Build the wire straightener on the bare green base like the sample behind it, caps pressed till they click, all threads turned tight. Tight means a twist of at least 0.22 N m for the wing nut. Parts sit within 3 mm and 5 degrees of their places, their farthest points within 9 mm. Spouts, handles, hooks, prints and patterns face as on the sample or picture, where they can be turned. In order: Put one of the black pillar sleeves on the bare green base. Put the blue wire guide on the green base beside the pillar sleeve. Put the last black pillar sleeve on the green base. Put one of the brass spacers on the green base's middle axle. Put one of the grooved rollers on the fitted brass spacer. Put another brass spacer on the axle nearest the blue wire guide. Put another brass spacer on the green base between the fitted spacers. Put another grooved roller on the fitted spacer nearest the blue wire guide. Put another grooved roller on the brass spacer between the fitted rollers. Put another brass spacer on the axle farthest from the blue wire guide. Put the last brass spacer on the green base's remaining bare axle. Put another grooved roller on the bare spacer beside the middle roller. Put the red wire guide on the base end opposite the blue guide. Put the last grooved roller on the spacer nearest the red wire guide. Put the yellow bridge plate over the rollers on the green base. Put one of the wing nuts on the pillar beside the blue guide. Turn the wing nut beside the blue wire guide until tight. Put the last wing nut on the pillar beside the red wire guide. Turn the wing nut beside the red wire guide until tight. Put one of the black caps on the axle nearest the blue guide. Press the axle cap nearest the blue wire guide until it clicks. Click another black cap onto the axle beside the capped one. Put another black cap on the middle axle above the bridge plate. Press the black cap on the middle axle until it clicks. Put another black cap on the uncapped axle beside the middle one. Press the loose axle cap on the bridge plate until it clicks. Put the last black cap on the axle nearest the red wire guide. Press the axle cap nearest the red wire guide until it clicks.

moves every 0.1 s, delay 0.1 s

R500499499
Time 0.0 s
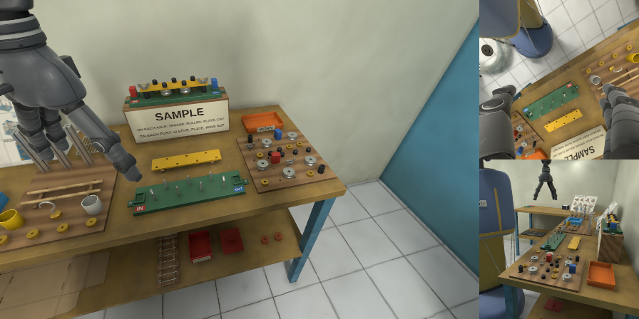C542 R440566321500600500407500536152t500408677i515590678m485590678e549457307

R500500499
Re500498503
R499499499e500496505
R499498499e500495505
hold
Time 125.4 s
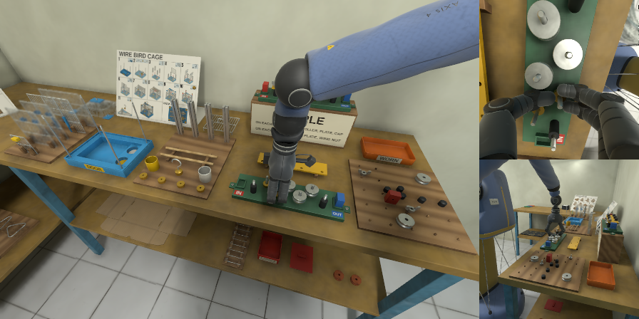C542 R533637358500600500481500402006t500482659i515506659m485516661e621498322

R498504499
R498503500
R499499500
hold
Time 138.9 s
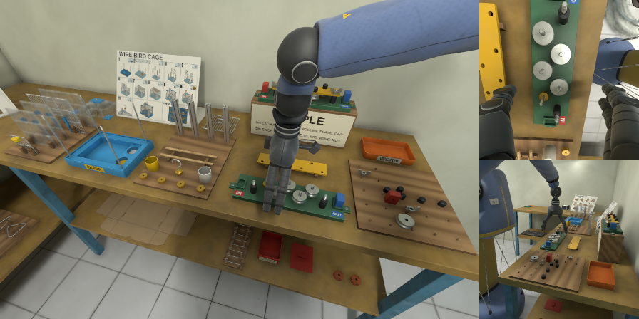C542 R534621357500600500472500404148t500414677i515585679m485584679e627497318

R523483498500513500500t500510499i500490499m500490499
R535488498500520500500t500507499i500490499m500490499
R543493498499523500500t500506500i500489500m500489500
R544496497499524499500t500506500i500488500m500488500e534504475
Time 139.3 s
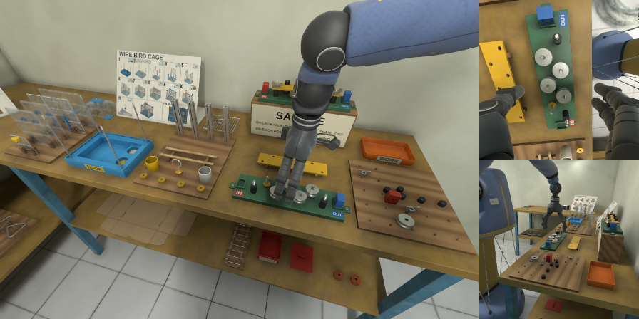C542 R547616356499600500448500415123t500425677i515571678m485570678e639496309

R544498497500524499500t500507500i500488500m500488500e532504474
R543498497500524499500t500507500i500489500m500488500e531503473
R544499497500524499500t500508500i500488500m500488500e524492470
R544499498500524499500t500508500i500488500m500488500e523491469
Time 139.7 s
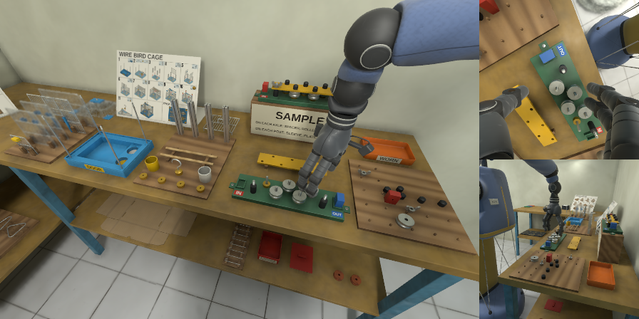C542 R567616355500600500421500438100t500434677i515557678m485556678e651496297

R544498497500524499500t500509500i500488500m500488500e525500471
R544498497500524500500t500509500i500488500m500488500e527508472
R544499497500524500500t500509500i500488500m500488500e527510472
R544499498500524499500t500509500i500488500m500488500e525511474
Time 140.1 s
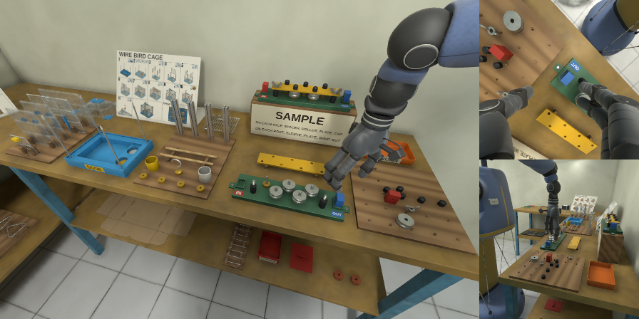C542 R588616354499600500403500474071t500446677i515540678m485540678e663497284

R544499498500524499500t500511500i500488500m500488500e523511474
R544499497499524499500t500512500i500494500m500495500e522511474
R544500497500524499500t500512500i500495500m500495500e521511474
R543502498500524499500t500512500i500496500m500497500e520512475
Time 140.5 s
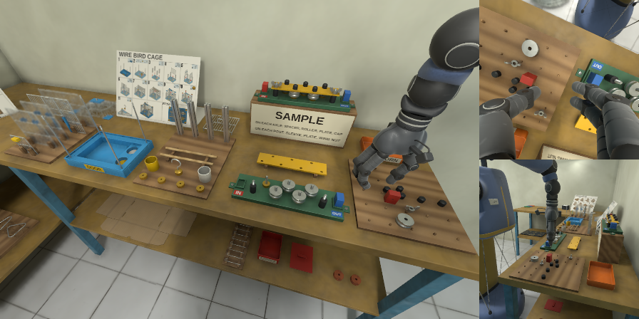C542 R608616353500600500401500510049t500460677i515531678m485531678e672501273

R541506497500523499500i500499500m500499500e518514479
R535511498500521499500t500508498i500492498m500493498e516516483
R521515499500513499500t500504500i500499500m500499500e510514492
R506516499t500507498i500495499m500495499e505512500
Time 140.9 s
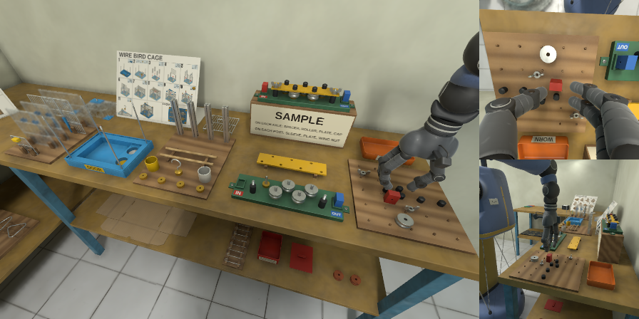C542 R620622353500600499406500534036t500469676i515527677m485527677e678507266

R499509500t500516495i500489497m500489497e502507503
Rt500500501i500502501m500502501e502503500
hold
Rt500492503m500507502
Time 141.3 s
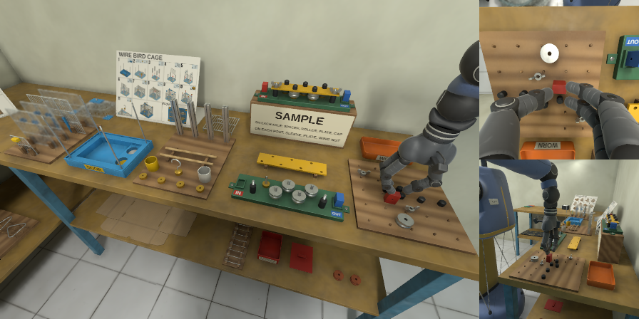C542 R621624353500600500406500534030t500473676i515525678m485526678e678508267

R499499499
R499503500i500501500
R498507500
R498510500
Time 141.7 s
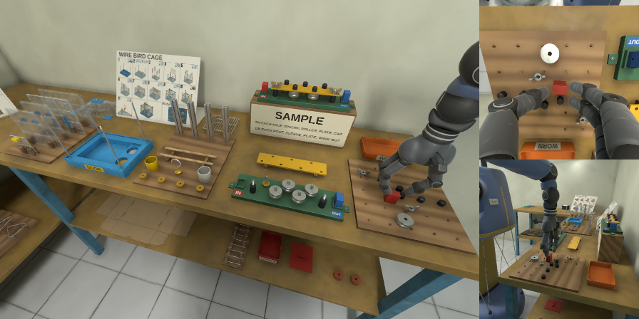C542 R620626353500600500406501534036t500470677i515528678m485528678e678509267

R499511499
R499511499
R499509499
R499505499
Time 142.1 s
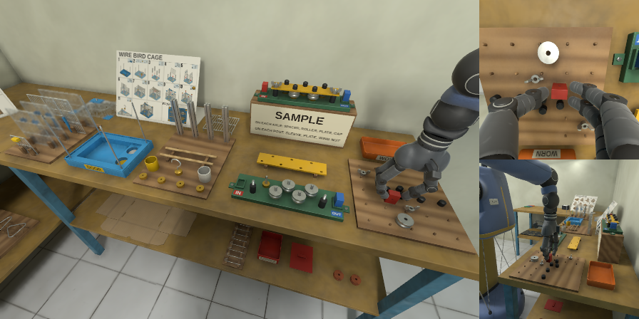C542 R621631353500600499406501534036t500470677i515528678m485528678e679512269

hold
hold
hold
Rt500505500i500494500m500495500
hold
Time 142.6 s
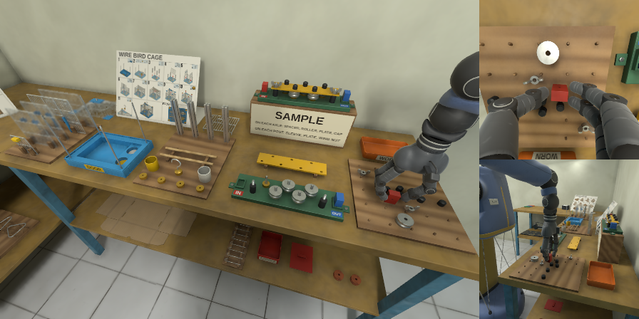C542 R621631353500600500406501534034t500471677i515527678m485527678e679512269

Rt500505500i500494500m500495500
Rt500505500i500494500m500495500
Rt500501500i500498500m500499500
Rt500503499i500498499m500498499
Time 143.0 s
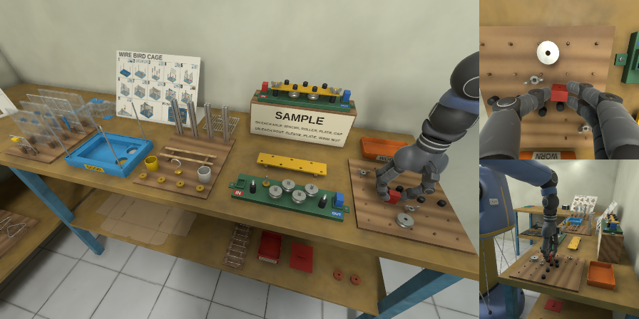C542 R621631353500600500406501534026t500475677i515522679m485524678e679512269

Rt500506497i500496498m500496498
Rt500509497i500494498m500494498
R498493500t500508497i500494498m500494498
R498482500e499492496
R494468500500498500500m500493498e497484494
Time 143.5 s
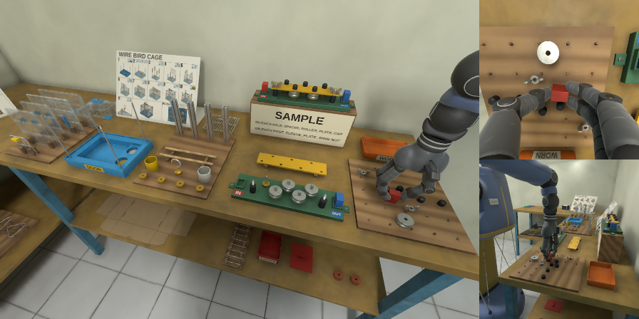C542 R620627352500600500406500534024t500476676i515521678m485523678e679511268

R488456501500494500500e493478495
R474458503500488500500e482466504
R456470506500481500500e472461517
R443483508500476500500e469471529
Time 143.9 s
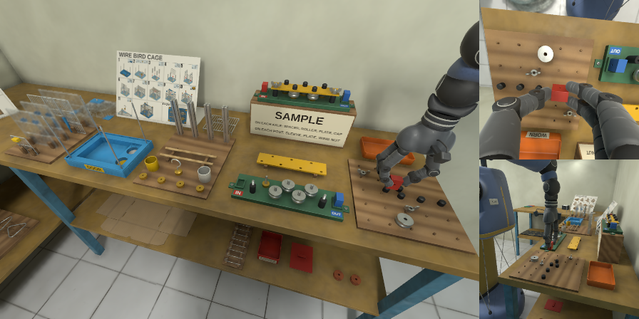C542 R610613354500600500402500517023t500476676i515521678m485523678e671497270

R438493509500475500500e470484535
R437498508500475500500e470491538
R437499507500475500500e468492538
R437498507500475501500e466493537
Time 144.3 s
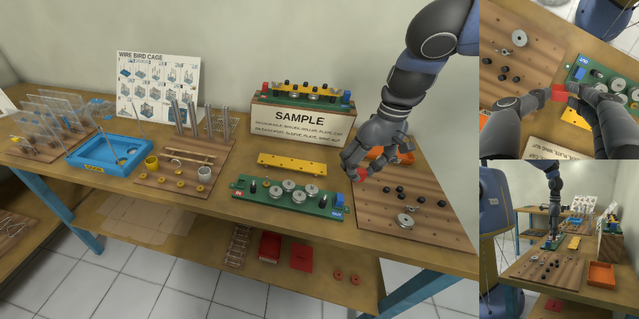C542 R581612358501600500403501476023t500476676i515521678m485523678e657490286

R436498508500475501500e463493536
R436498509500475501500e461494536
R436498509500475501500e461498536
R437498508500475501500e463504536
